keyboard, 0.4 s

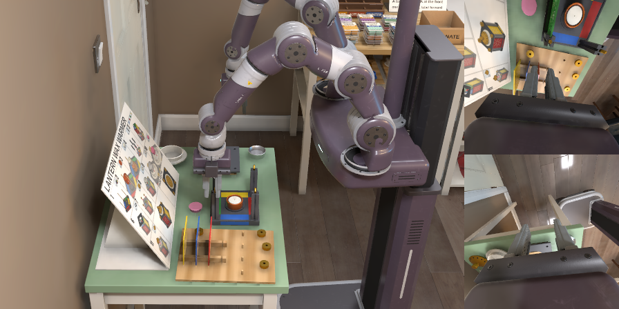R 26 1110 1909, 0 100 0, 100 0 1, 48. L -38 1058 1385, 0 100 1, 100 0 -1, 19. Base. Camera 1213, 1 56 83, 100 -1 0

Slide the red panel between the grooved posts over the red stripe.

L> a4 f5 s56
